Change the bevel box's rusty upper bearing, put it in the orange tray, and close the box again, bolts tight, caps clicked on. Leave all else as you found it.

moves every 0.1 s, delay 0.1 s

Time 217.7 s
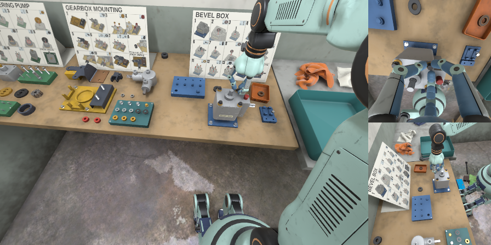C558 R553604353500600500592500460015t500485647i515504647m488512647e551513270

Rm499497500
Ri499503500
Rm499498500
Rt500506500i495499500m504496500
R500500500500501500500i495498500
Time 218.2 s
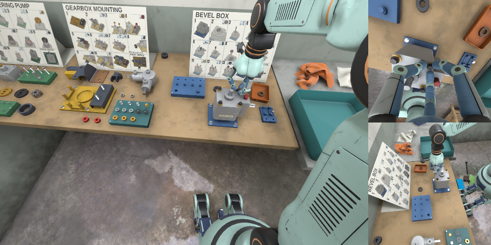C558 R553604353500600500594500465015t500485647i514507647m487508647e551513270

R500500500500502500500t500506500i495498500m505497500
R500500500500502500500t500506497i494497496m506496496
R500501500500504500500t500514491i483491488m517490488
R500501500500510500500t500521486i474485480m525485480
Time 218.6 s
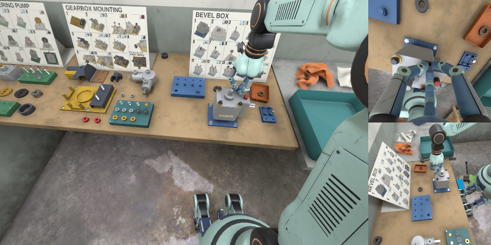C558 R553604353500600500593500463009t500489648i512506647m489507647e551513270

R501500500500516500500t500522486i473485479m527484479
R501499500500519500500m525484480
R501499500500520500500t500521487i472488480
R501499500500520500500i471489480
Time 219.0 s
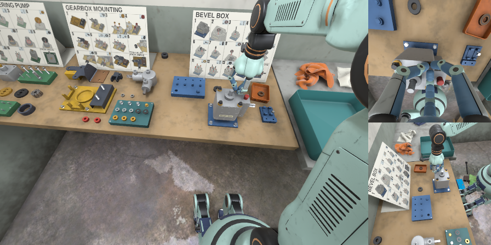C558 R553604353500600500582500442007t500490646i512503646m491507646e551513270

R501499500500520500500
R501499500500520500500i470491480
R501499499500519500500
R501499499500512500500i469493479m523482480
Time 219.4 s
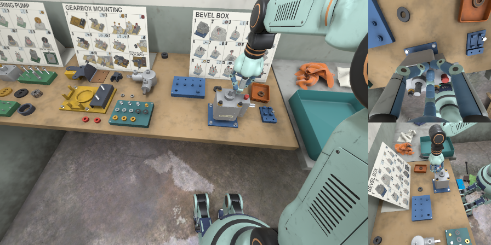C558 R553604353500600500561500421006t500491646i513501646m491508646e551513270

hold
Ri468495479m523480480
hold
Rt500515491i475493485m519486486
Rt500505497i491499496m506494496
R501497499500498500500t500499500i501501500m499501500
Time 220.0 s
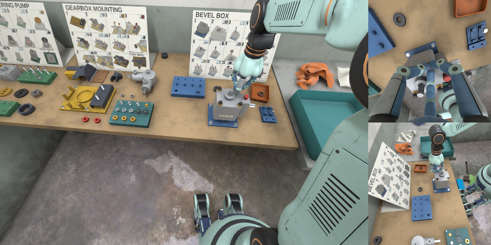C558 R553604353500600500556500417007t500490646i513501646m491508646e551513270

R501494499500485500500t500497500i503502500m497502500
R500491499500470500500i503502500
R500489499500456500500i502501500
R499487499500447500500t500497500i500503500m499500500
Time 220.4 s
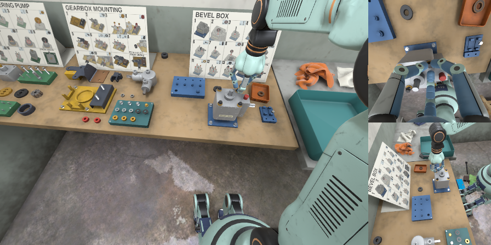C558 R553601353500600500584500446013t500487646i516503646m489510646e551513269

R497485498500444500500i499504500m498499500
R495484496499444500500
R493485494499443500500i499503501m498499501
R491487493500443500500
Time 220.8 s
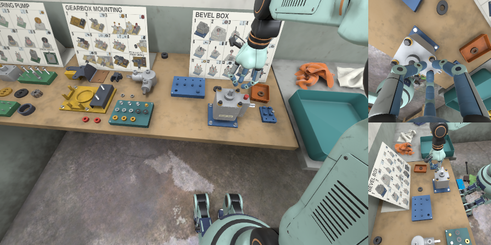C558 R551594351500600500596500527015t500485646i515507646m487509646e551511266

R489490491500443500500t500499500
R488493489500443500500
R486496488500444500500
R484499487499444500500
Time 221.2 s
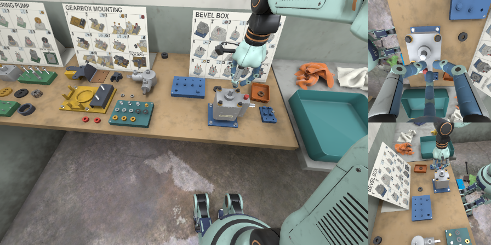C558 R545591347500600501542499591016t500484646i514508647m486508647e550509261

R483500486499444500500
R483501487500443500500
R485502488500444500500
R487504489499443500500
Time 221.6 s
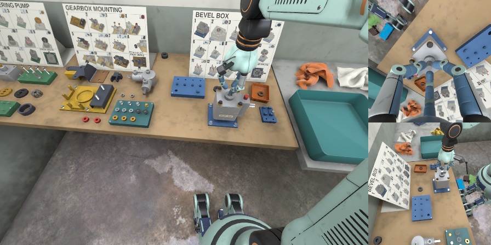C558 R538591341500600500460500592016t500484646i514508647m486508647e549507257

R488508490499443500500
R490512491500444500500
R492514493500443500500
R494514495500443500500
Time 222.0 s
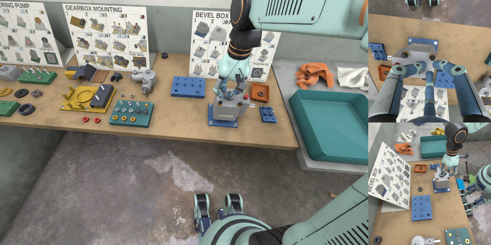C558 R534596337500600500405500530016t500484646i514508647m486508647e549507255

R496513497500443500500
R498511499500444500500
R499510499499443500500
R500507500500445500500
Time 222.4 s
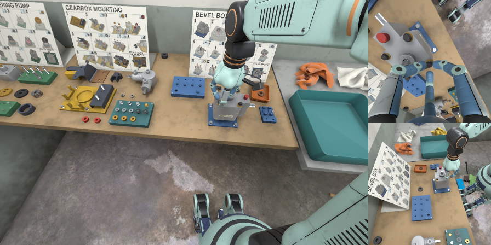C558 R533601336500600500415500448016t500484646i514508647m486508647e548507256

R500505500500453500500
R500504500500465500500
R500503500500481500500
R500501500500493500500
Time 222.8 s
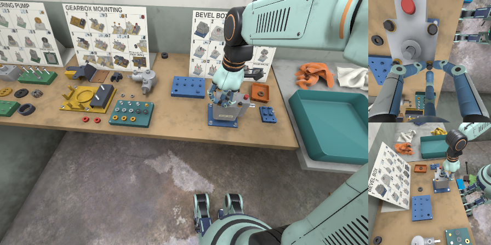C558 R533603336500600500453500412016t500484646i514508647m486508647e548507257

hold
hold
R500500500500502500500t500504501i495497500m505497500
R500500500500508500500
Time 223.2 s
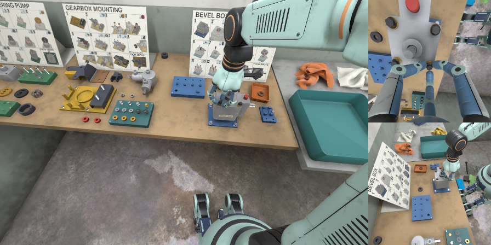C558 R533603336500600500453500412014t500485647i513507647m487508647e548507257

R500500500500528500500t500505500i495497499m505497499
R500500500500548500500t500501499i499500499
R500501500500557500500t500506497i492496496m507495496
R500501500500559500500t500511494i486493492m513492492
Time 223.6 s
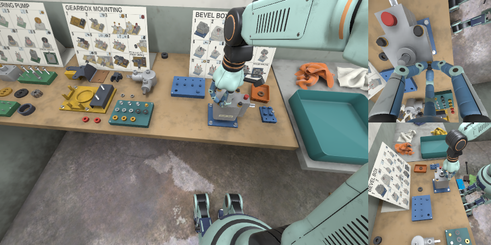C558 R533603336500600500411500455009t500487647i511506647m490506647e548507257

R500500500500559500500t500514493i482490489m517490489
R500500500500560500500
R500500500500560500500
R500500500500559500500
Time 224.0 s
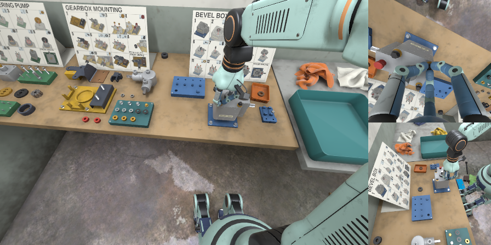C558 R533603336500600500409500540007t500488646i510505646m490506647e548507257

R500500500500560500500
R500500500500559500500
R500500500500559500500
R500500500500560500500
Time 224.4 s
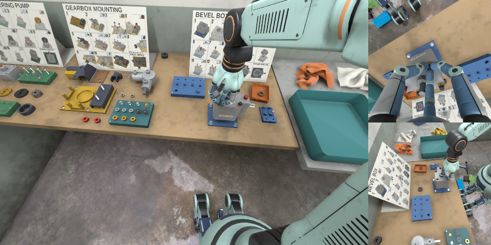C558 R533603336500600500475500597006t500488646i510505646m490506647e548508257

R500500500500559500500
R500500500500559500500
R500500500501560500500
R500500499501560500500
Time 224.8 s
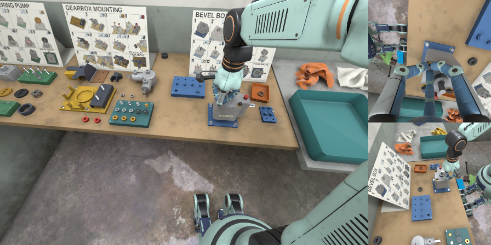C558 R533603336501600500559500581006t500488646i510505646m490506647e548508257

R500500499500560501500
R500500500500559501500
R500500500500559500500
R500500500500559500500
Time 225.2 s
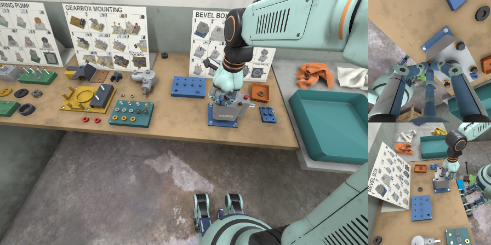C558 R533603336500600500599500515006t500488646i510505647m491506646e548507257

R500500500500559500500
R500500500500559500500
R500500500500560500500
R500499500500555500500
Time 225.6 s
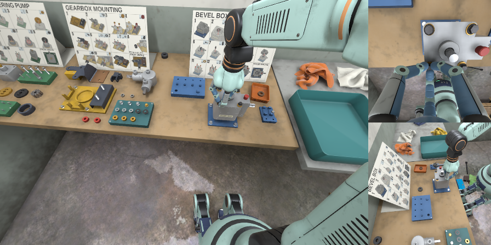C558 R533603336500600500566500425006t500488646i510505646m491506647e548507257

R500499500500535500500
R500500500500512500500
hold
hold
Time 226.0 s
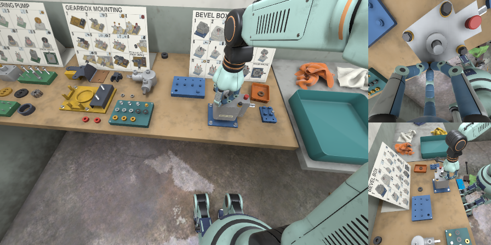C558 R533603336500600500540500408006t500488646i510505646m491506647e548507257

R500498500500498500500t500509495i487493492m512492492
R500498500500492500500t500503499i496498498m504497498
R500497500500472500500t500499500i501500500m499501500
R499497500500452500500t500497500i503501500m498502500
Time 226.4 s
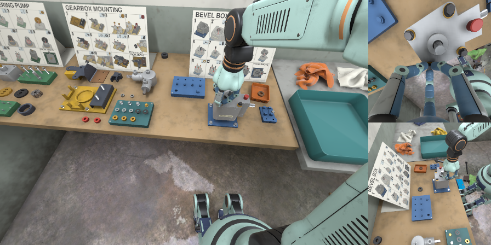C558 R533603336500600500556500417009t500487647i510506647m489506647e548507257

R499498500500442500500i503501500m498502500
R500500500500441500500t500498500
R500500500500440500500m499501500
R500500500500440500500m499501500
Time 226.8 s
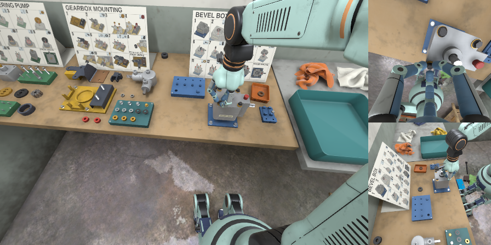C558 R533602336500600500600500490014t500485647i513507647m487508647e548507257

R500500500500440500500
R500500500500441500500m499500500
R500500500500440500500
R500500500500441500500
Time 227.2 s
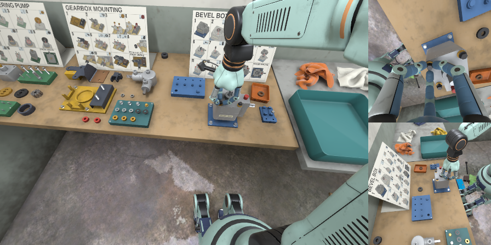C558 R533602336500600500577500564015t500485647i513507647m486508647e548507257

R501500500500441500500
R501500500500440500500t500499500
R500500500500441500500
R499500500500440500500
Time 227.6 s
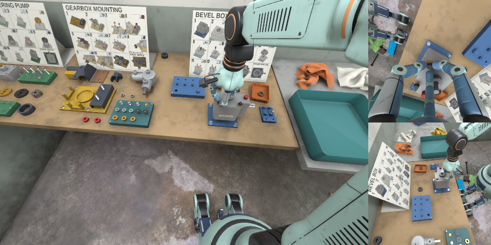C558 R533602336500600500489500599015t500484647i513507647m486508647e548507257

R500500500500440500500
R500500500500440500500
R500500500500441499500
R500500500500440499500
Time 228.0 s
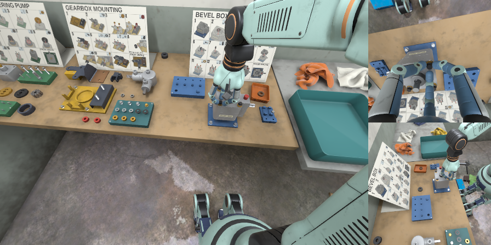C558 R533602336500600500415500553015t500484647i513507647m486508647e548507257

R500500500500440500500
R500500500500440500500
R500500500500440500500
R500500500500440500500
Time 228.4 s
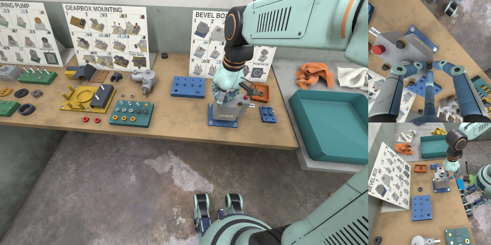C558 R533602336500600500406500466015t500484647i513507647m486508647e548507257

R500502500500442500500
R500503500500444500500
R500502500500466500500
R500501500500488500500
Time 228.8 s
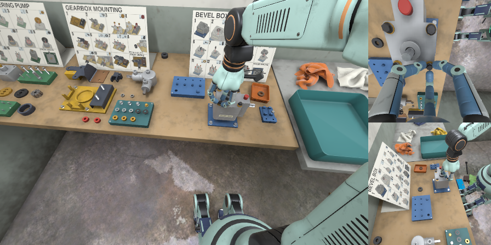C558 R533603336500600500452500412015t500484647i513507647m486508647e548507257

hold
hold
R500500500500502500500t500505500i495497500m505497500
R500500500500508500500
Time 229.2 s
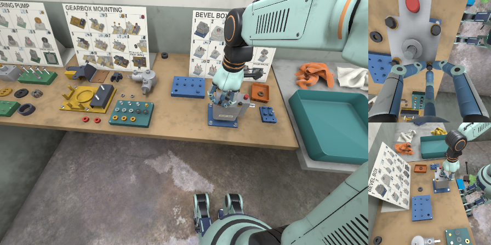C558 R533603336500600500453500412013t500485647i512507647m487508647e548508257

R500500500500528500500t500505500i495497500m505497500
R500500500500548500500t500501499i497498498m502499498
R500500500500558500500t500506497i491496495m508495495
R500501500500560500500t500511494i485493490m514491491
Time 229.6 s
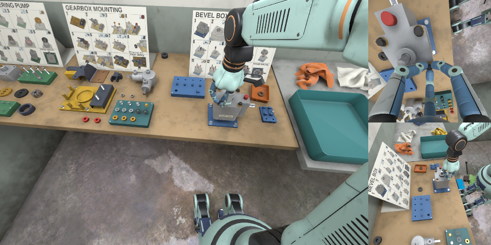C558 R533603336500600500411500454008t500487647i511505647m490507647e548507257

R500500500500560500500t500513493i482491488m517489489
R500500500500559500500
R500500500500559500500i483491489
R500499500500560500500
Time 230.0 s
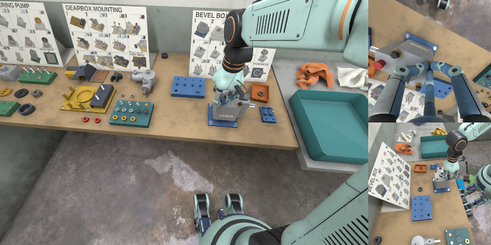C558 R533603336500600500404500530006t500488646i510505646m490506647e548507257

R500499500500560500500
R500500500500560500500
R500500500500560500500
R500499500500559500500
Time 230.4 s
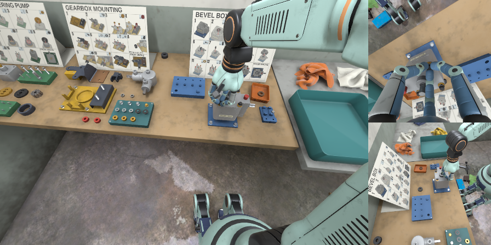C558 R533603336500600500475500597006t500488646i510505646m490506647e548507257

R500499500500559501500
R500500500500560501500
R500499499500560500500
R500499499500559500500
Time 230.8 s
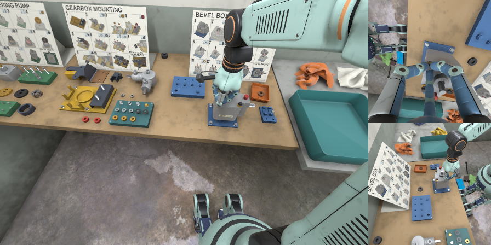C558 R533603336500600500559500581006t500489646i510505647m490506647e548507257

R500500500500560500500
R500499500500559500500
R500499499500559500500
R500500499500560500500i483492490m516489490
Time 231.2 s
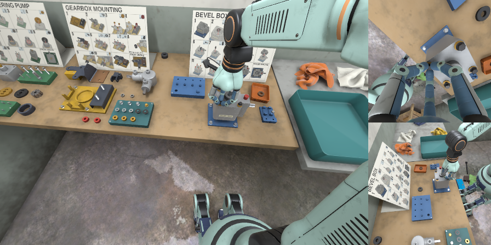C558 R533604336500600500600500504006t500488646i510505647m490506646e548508257

R499500500500559500500
R499499500500560500500
R500499500500559500500
R500500500500555500500
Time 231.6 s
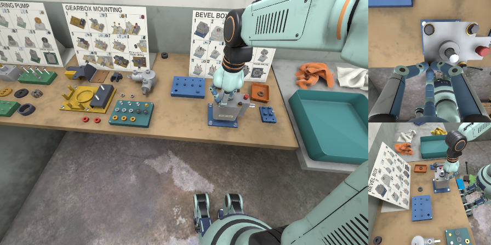C558 R533604336500600500566500425006t500489646i510505647m490506647e548508257

R499500500500535500500
R499499500500512500500
Rt500510495i485493491m513491491
Rt500511494i483492490m515490490
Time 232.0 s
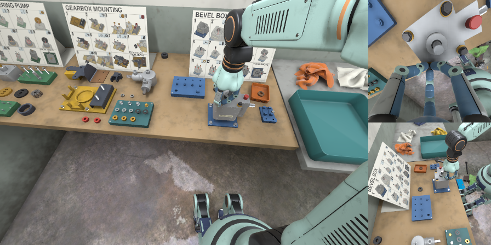C558 R533604336500600499540500408006t500488646i510505647m490506647e548508257

Rt500509495i486494492m512492492
R500499500501498500500t500503499i495498498m504497498
R500498500501492500500t500499500i501500500m499501500
R500497500500472500500t500497500i503501500m497501500
R500497500500452500500t500497499i503501499m498501499
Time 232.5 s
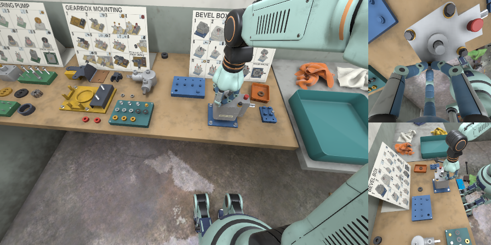C558 R533603336500600500557500418011t500487646i512506647m489507647e548507257

R500499500500443500500t500498500m498501500
R500500500500440500500i502501500
R500500500500440500500i501501500
R500500500500441500500
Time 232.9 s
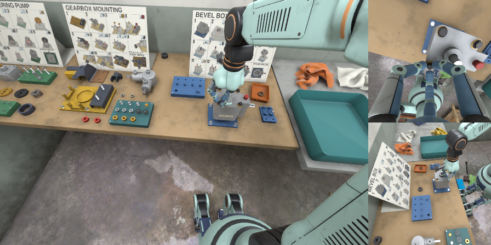C558 R533603336500600500598500480014t500485646i514507647m487507647e548507257

R500500500500441500500
R500500500500440500500
R500500500500440500500
R500500500500441500500
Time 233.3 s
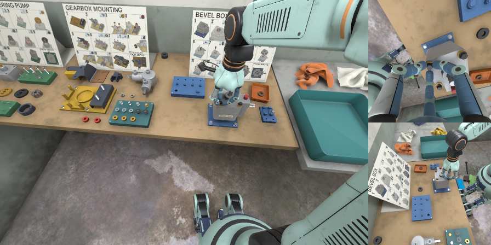C558 R533603336500600500569500572015t500485646i514508646m487508647e548507257

R500500500500442500500
R500500500500440500500
R500500500500440500500
R500500500500441500500
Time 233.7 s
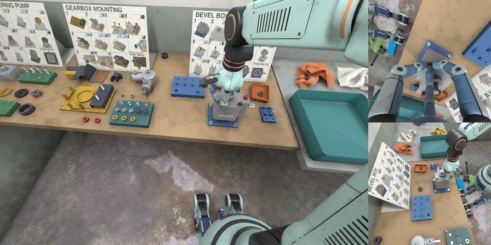C558 R533603336500600500487500599015t500485646i514508646m487508647e548507257

R500500500500442499500
R500500500500440499500
R500500500500441500500
R500500500500441500500
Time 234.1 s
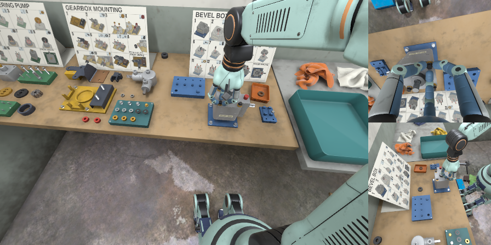C558 R533603336500600500416500554015t500485646i514508646m487508647e548507257

R500500500500440500500
R500500500500440500500
R500500500500440500500
R500501500500441500500
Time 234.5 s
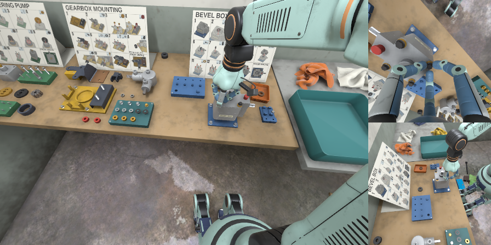C558 R533603336500600500406500467015t500485646i514508646m487508647e548507257

R500502500500441500500
R500503500500445500500
R500502500500464500500
hold
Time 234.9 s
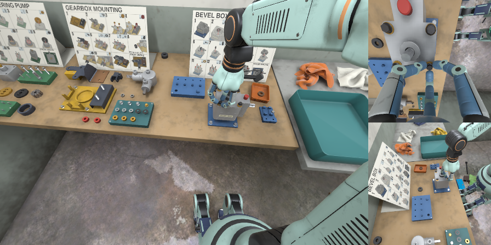C558 R533603336500600500450499413015t500485646i514508646m487508647e548508257

hold
hold
R500500500500502500500t500505500i496498500m505497500
R500500500500508500500
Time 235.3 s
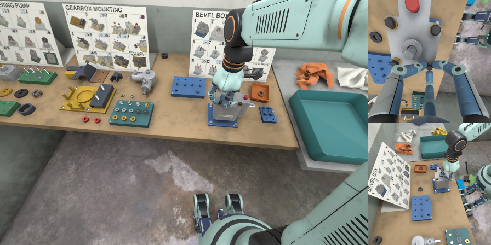C558 R533603336500600500453500412013t500486646i513507647m487507647e548508257

R500500500500527500500t500505500i496498500m505497499
R500500499500548500500t500499500m501499499
R500501499500557500500t500505497i493497496m508495495
R500501500500559500500t500511494i488494492m514491491
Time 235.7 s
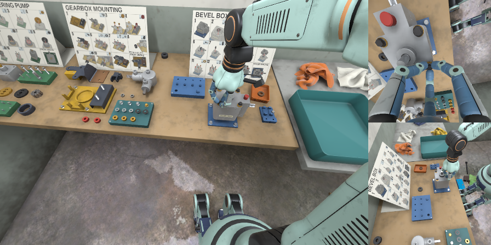C558 R533603336500600500411500454009t500487647i511505647m490506647e548507257

R500500500500560500500t500515492i484492490m518489488
R500500500500560500500t500514493m517489489
R500500500500560500500
R500499500500560500500
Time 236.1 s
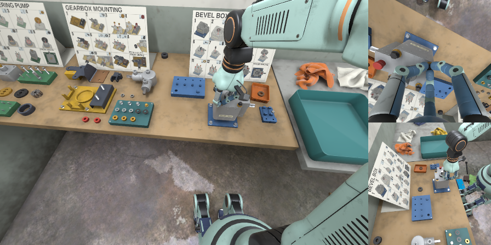C558 R533604336500600500409500541006t500489646i510505646m491506647e548507257

R500499500500559500500m516488489
R500500500500560500500
R500500500500560501500
R500499500500559501500
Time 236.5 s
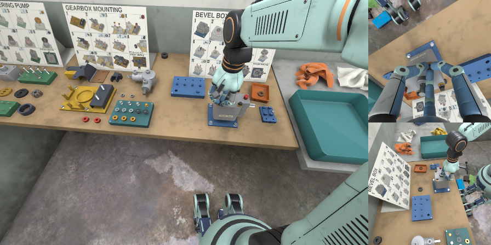C558 R533604336500600500474500597006t500489646i510505646m491506647e548507257

R500499499500560500500
R499500500500559500500
R499500500500559500500
R500499500500559500500
